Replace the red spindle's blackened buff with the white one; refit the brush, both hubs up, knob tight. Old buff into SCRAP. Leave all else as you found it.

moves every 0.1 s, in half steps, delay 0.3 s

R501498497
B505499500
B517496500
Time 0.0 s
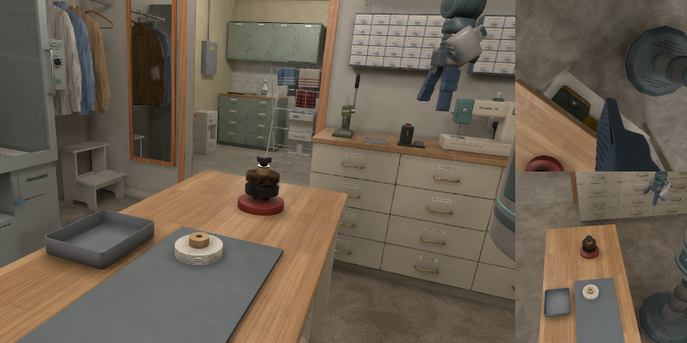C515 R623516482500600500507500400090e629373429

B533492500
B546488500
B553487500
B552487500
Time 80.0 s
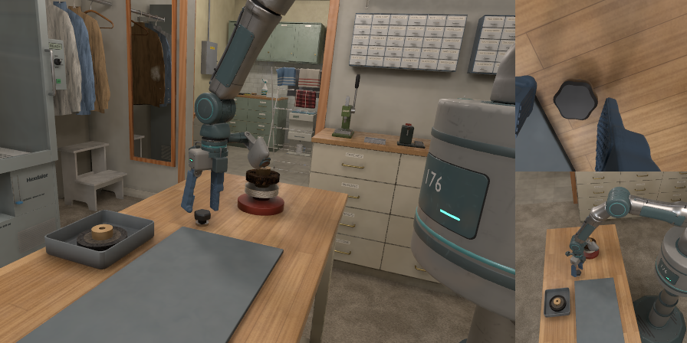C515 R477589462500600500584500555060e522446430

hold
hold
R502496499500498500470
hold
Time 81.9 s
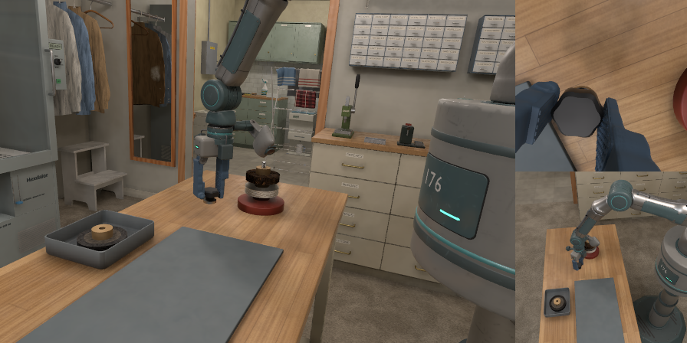C515 R482578467500600501585500553040e526436432

R576442570500514500500
R579448571500514500500
R578454569502514499500
R567468561502512499500
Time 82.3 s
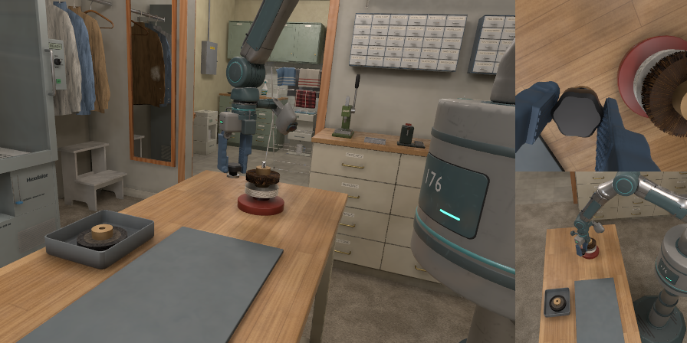C515 R496565480500600500589500546040e537424439

R555486549501510497500
R534504528
R514516511500500500500
R503512501
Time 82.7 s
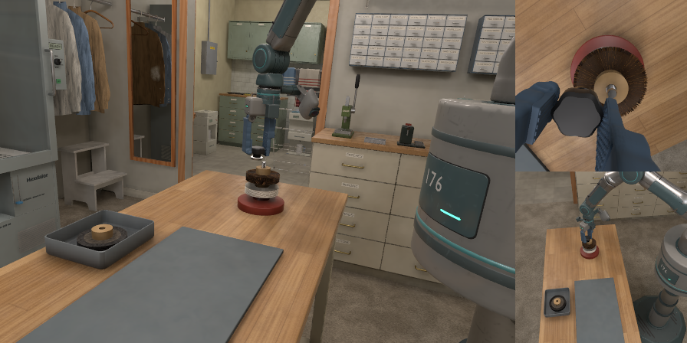C515 R511556494499600500593501537040e548418445

hold
R504496498
hold
R504498498
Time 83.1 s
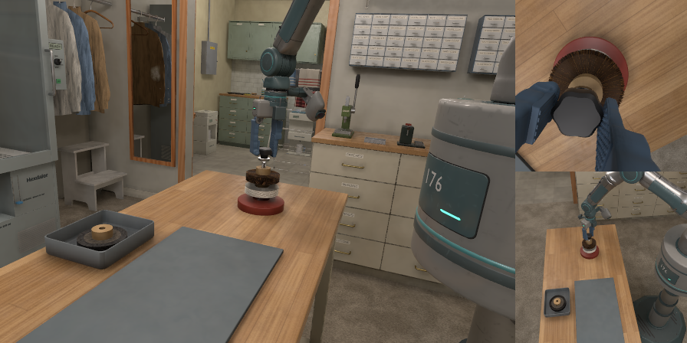C515 R515558498500600500593500536040e550421448

R501502497
R503506496
R504506498
R504506498
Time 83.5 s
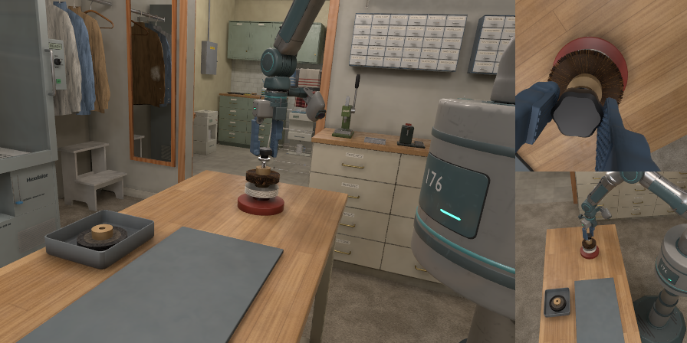C515 R515558498500600500593500536040e550421448

hold
hold
hold
R501500497
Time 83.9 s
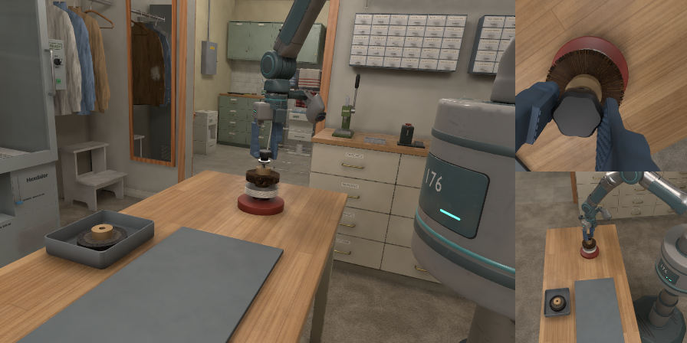C515 R515560498500600500593500536040e550422448

R501504497
R502506499
R502504499
R502502499
R503500496500506500500
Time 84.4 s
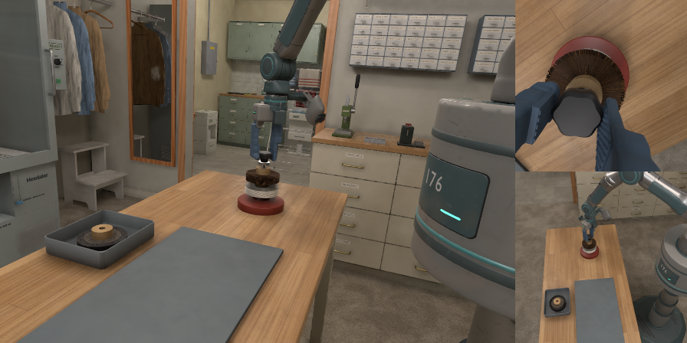C515 R515561498500600500593500536040e550423449

R503500492500534500500
R505500487500566500500
R502500481500596500500
R500500478500614500500
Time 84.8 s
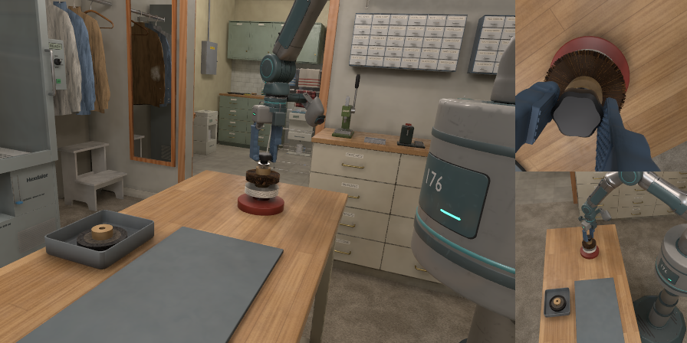C515 R515562498500600500594500535040e550423449

R496500478500622500500
R492500479501622502500
R488500484501622502500
R484500486499622503500
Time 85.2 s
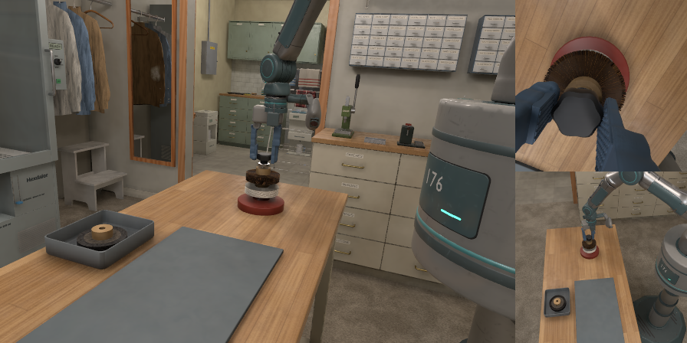C515 R515562495500600500597500475040e549422448

R484500490499622503500
R481500494501622502500
R481500498502622504500
R481500502502622504500
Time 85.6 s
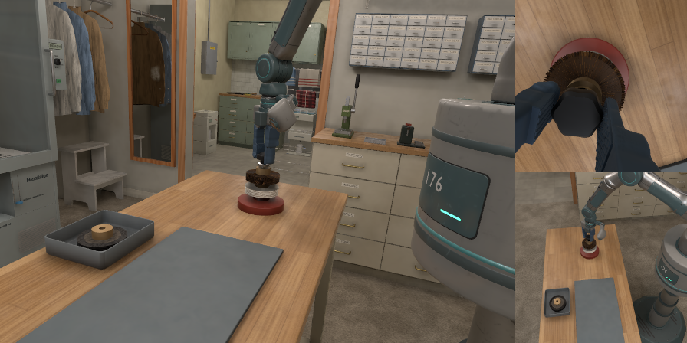C515 R512562492501600500545500411040e547422446

R484500508504622503500
R486500511503624501500
R489500514503624501500
R494500516503622501500
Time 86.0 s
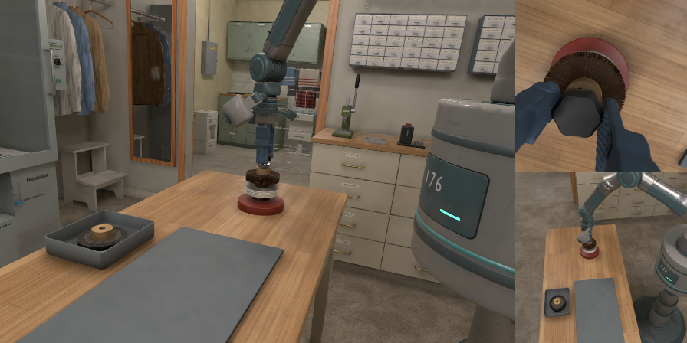C515 R508562492501600499462500408040e545423445

R498500519503622501500
R502500519503622501500
R507500519504624498500
R511500517504624498500
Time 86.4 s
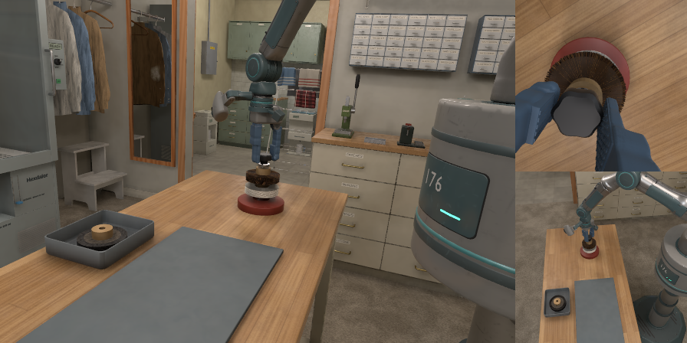C515 R505562495500600499405500469040e545426446

R516498514502624499500
R519498511502622499500
R521498507502622499500
R522498505502622499500
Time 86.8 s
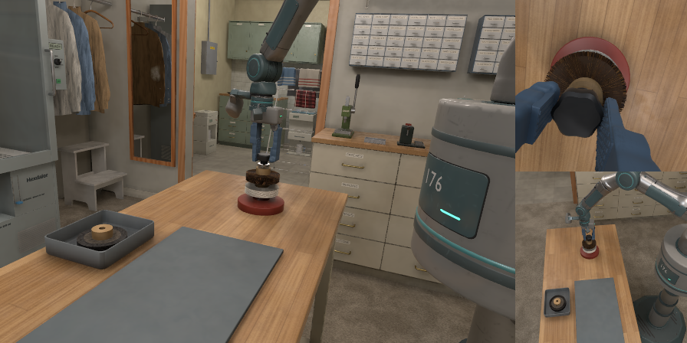C515 R506562499500600499414500552040e546428448

R524500499502622499500
R522498496502618499500
R521498492501606497500
R516498492499588498500
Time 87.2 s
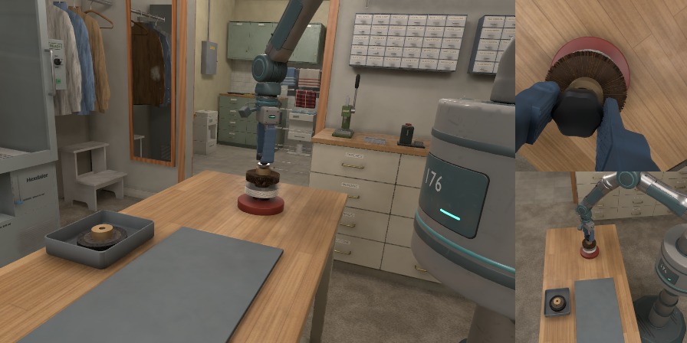C515 R509562502499600500484500599040e548427449

R510498493500554500500
hold
R503498496499504498500
hold
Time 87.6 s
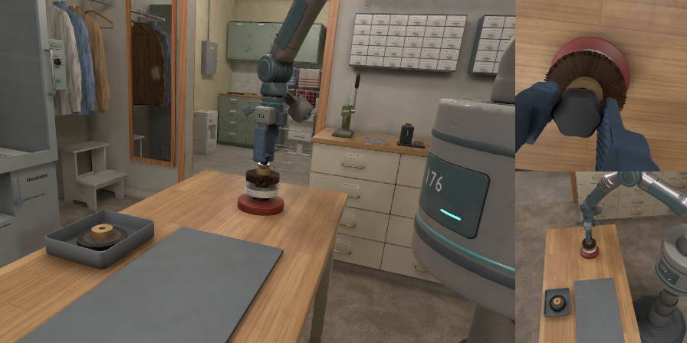C515 R513562501499600500555501583040e549425450

hold
R502500499502500499511
hold
hold
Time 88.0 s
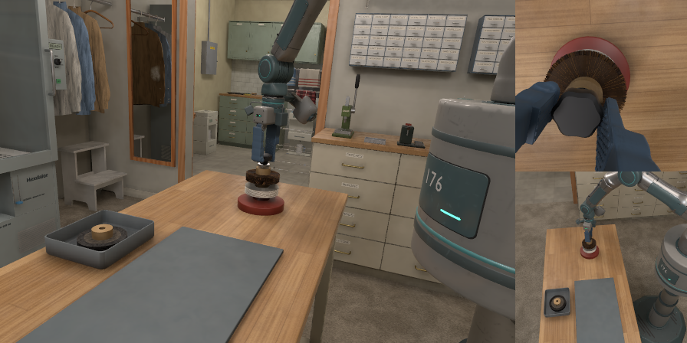C515 R513562500499600500563501577040e549425450

hold
R501496497500494500500
R499494503500466500500
R494494510500432500500
R487494511500404500500
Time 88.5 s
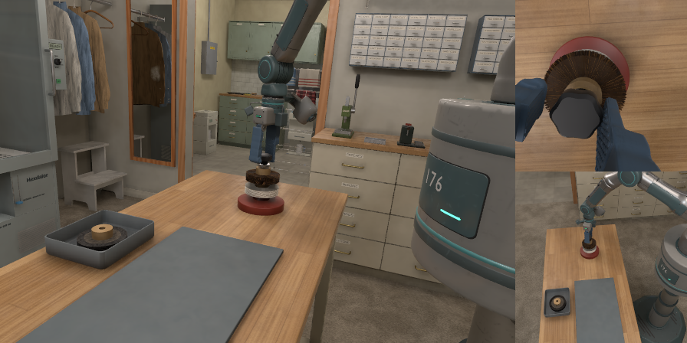C515 R513563501500600500563500577051e549426450

R480496505500388500500
R477496498500380500500
R477496493500378500500
R480496487500378500500
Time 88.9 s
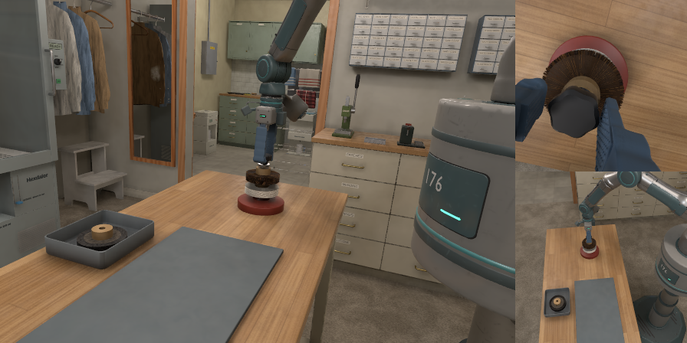C515 R512562502500600500527500596051e549427450

R483498484501378502500
R485498478501378502500
R490496476500380500500
R496496473500380500500
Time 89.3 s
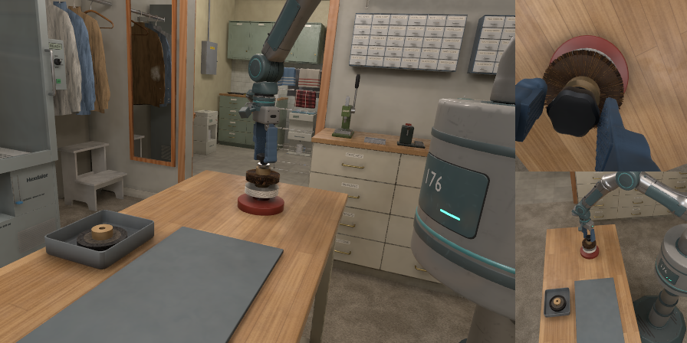C515 R507562502501600499445501584051e546429449

R500496473498378501500
R505496473498378501500
R512498474497378499500
R517498476500380500500
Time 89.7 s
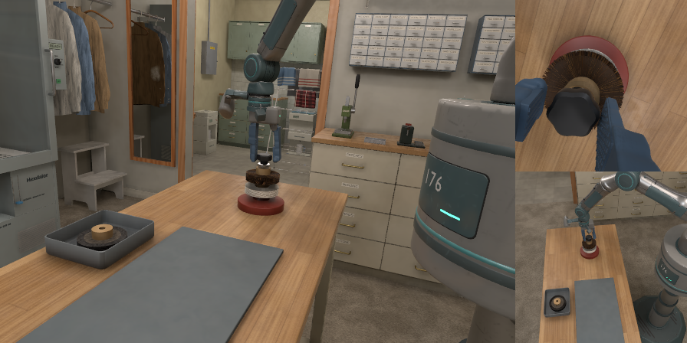C515 R504562497500600500401500513051e544427447

R522496481500380500500
R524496486500378500500
R526498490497378499500
R527498496497378499500
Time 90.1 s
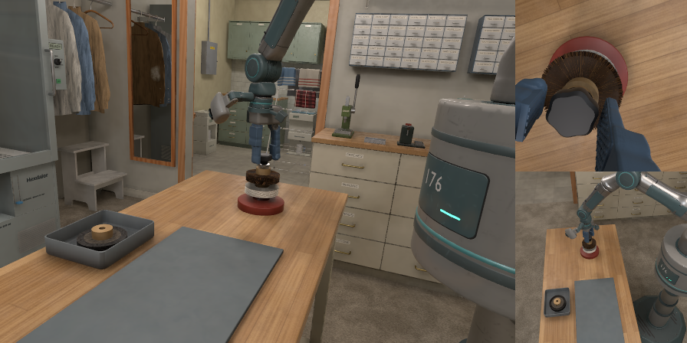C515 R506563492500600500425500433051e544424445

R527496500499378498500
R527496505500378500500
R524496508499380498500
R523498515499380498500
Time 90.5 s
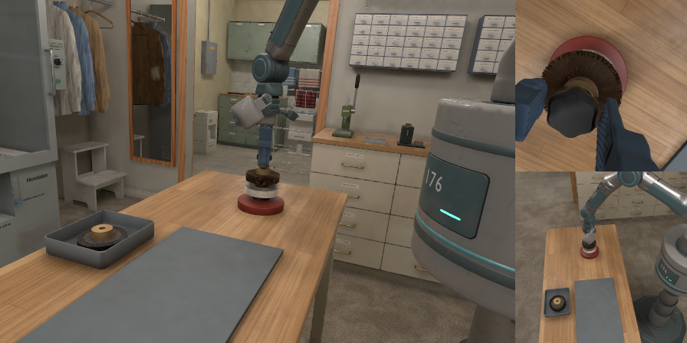C515 R510563490500600500502500400051e546422445

R516498519500378500500
R512498521500378500500
R509496522500380500500
R503496521502392499500
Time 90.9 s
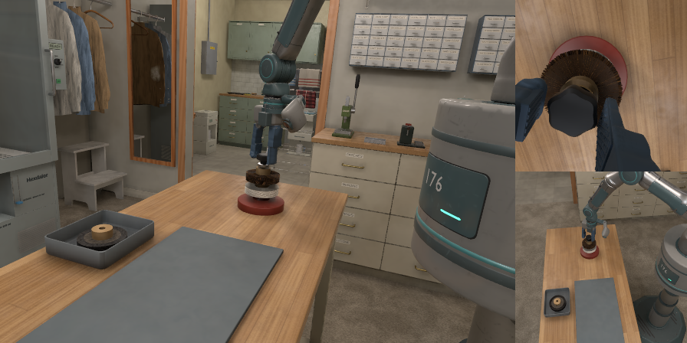C515 R515562493500600500577500436051e549421447

R499496516502412499500
R495498507502448499500
R493498499500480500479
hold
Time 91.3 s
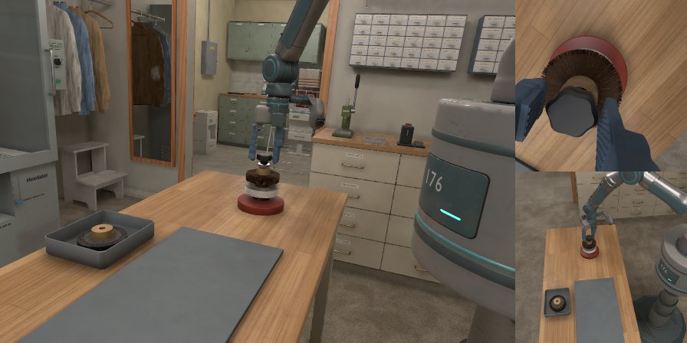C515 R516562497500600500599500513051e550423449

hold
hold
R503496496500506500500
R503496492500534500500
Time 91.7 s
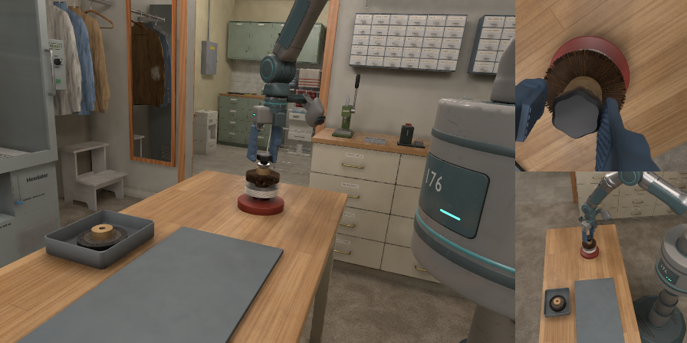C515 R515563498500600500593500536044e550424449

R505496487501566502500
R502498481503596501500
R500496478500612500500
R496498478498620501500
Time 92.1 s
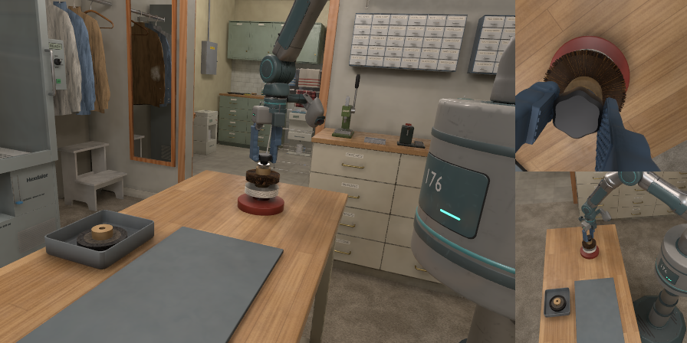C515 R515563498500600500596500528040e549424449

R492496479498622501500
R488498484499622503500
R484498486499622503500
R484498490499620503500
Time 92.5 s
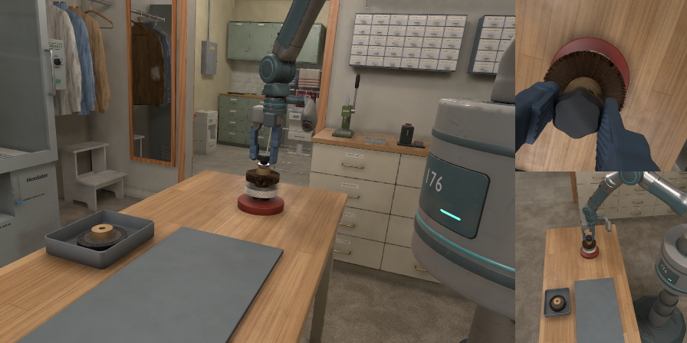C515 R515563494501600501589500455040e548422447

R481498494502620504500
R481496498502622504500
R481496502502622504500
R484496508504622503500
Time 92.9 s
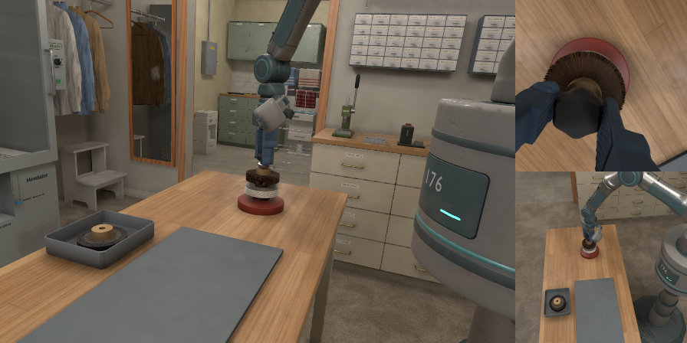C515 R511563492501600500524500403040e546422446

R487496511504622503500
R491496513503622501500
R494496516503622501500
R498496519504622500500
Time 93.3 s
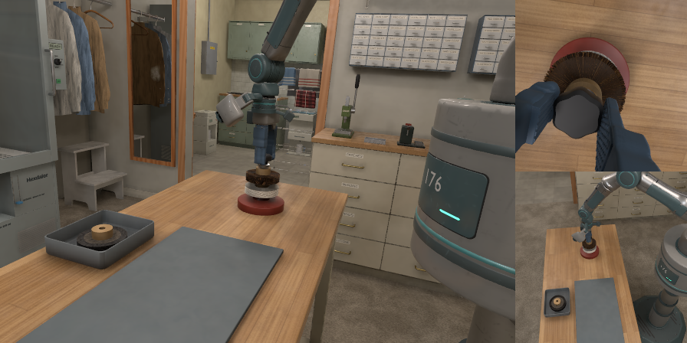C515 R507563492501600499442499418040e545424446

R502496519504622498500
R506496517504620498500
R512496516502620499500
R516496514502622499500
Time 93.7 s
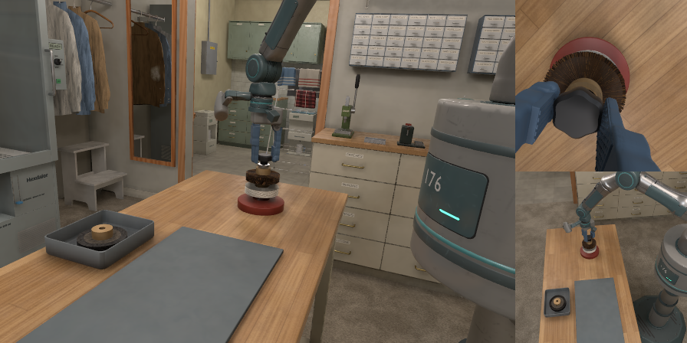C515 R505563496500600499400500491040e545427447

R519496511501622497500
R521496507501622497500
R522496505501622497500
R524496499501622497500
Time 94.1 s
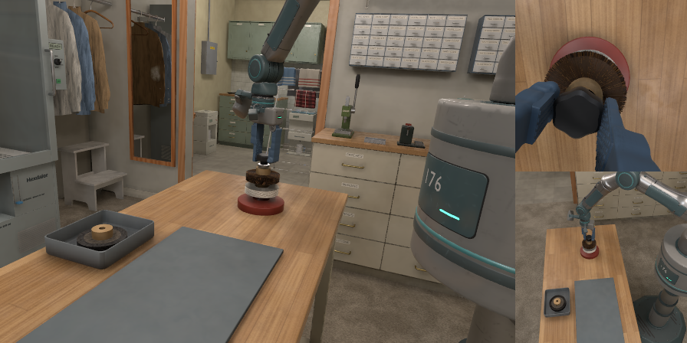C515 R506563500499600499428500569040e546428448

R522496496501618497500
R521496492500606500500
R515496490500588500500
R510496493499554498500
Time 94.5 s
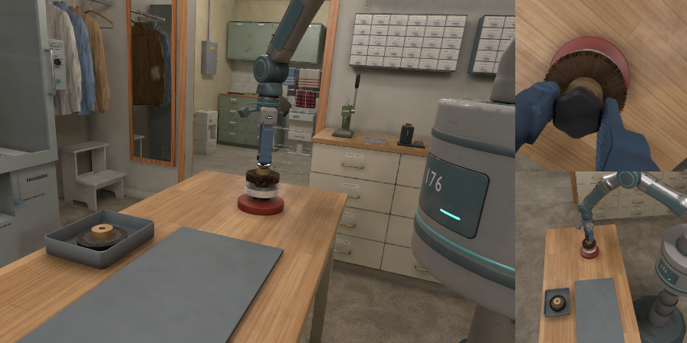C515 R510563502499600500506500600040e548427450

hold
hold
hold
R501496497500500500511
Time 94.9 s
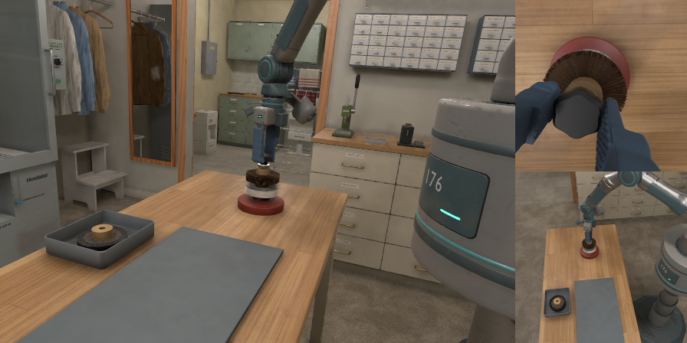C515 R513563501499600500562500578040e549425450

hold
hold
hold
R500496500500482500500
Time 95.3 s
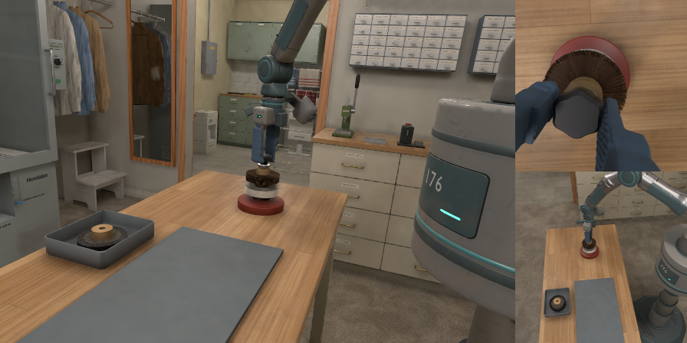C515 R513563500500600500563500577048e549426450

R497496508500450500500
R490496512500416500500
R484498508500394500500
R479498502500382500500
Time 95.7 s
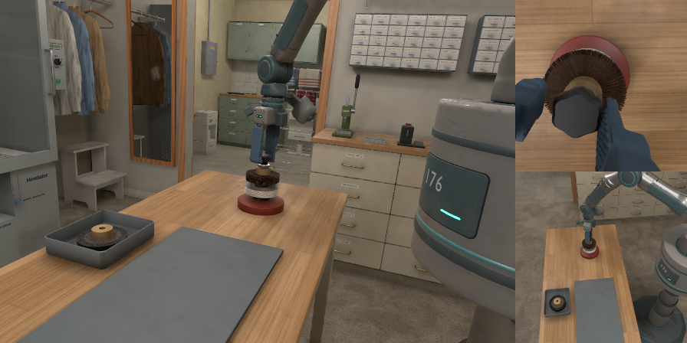C515 R513563501500600500557500582051e549426450

R478496495501378502500
R480496490501378502500
R481496485500380500500
R483496479500380500500
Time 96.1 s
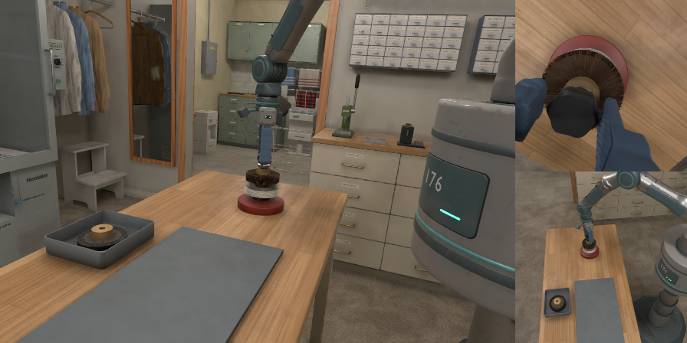C515 R509563503500600500485500599051e548428450

R487498477500378500500
R492498475498378501500
R499496474498378501500
R503496474498378501500
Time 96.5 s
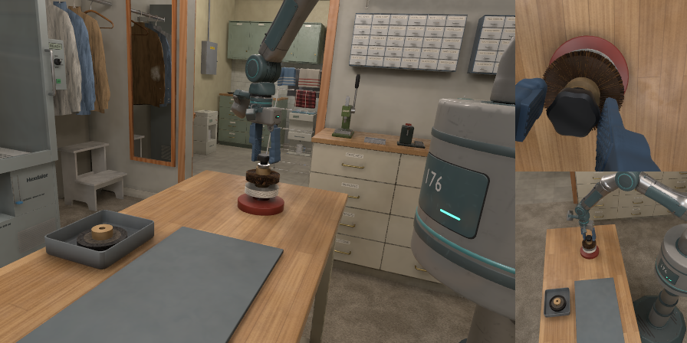C515 R505563500500600500416500554051e545429448

R507496474500378500500
R514498473500380500500
R518496478498380501500
R523496482497380499500
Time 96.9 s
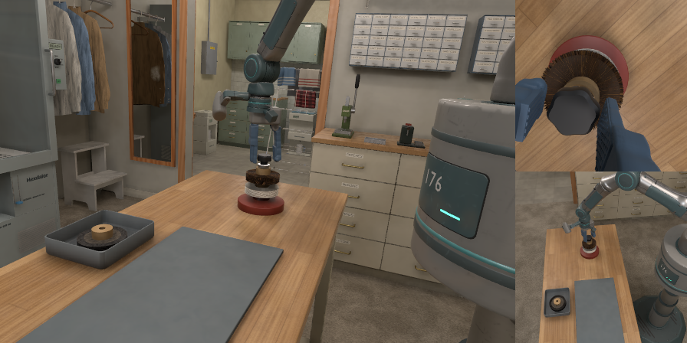C515 R504563495500600500405500470051e544427446

R525496488500378500500
R527498491500378500500
R528498498499378498500
R529496504499378498500
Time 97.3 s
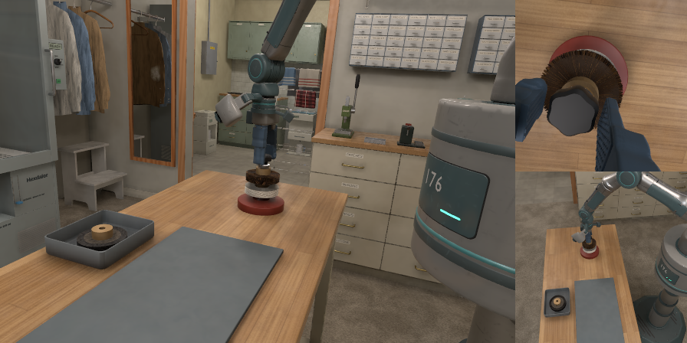C515 R508563491500600500460500409051e545423445

R526496507499378498500
R524496513499380498500
R519498517499380498500
R514498520499378498500
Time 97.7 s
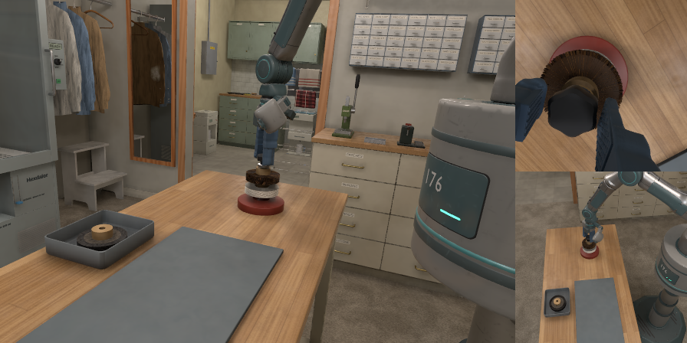C515 R513563491500600500543500410051e547421446

R510498522500378500500
R506496522500386500500
R501496520500400500500
R497496512502428499500
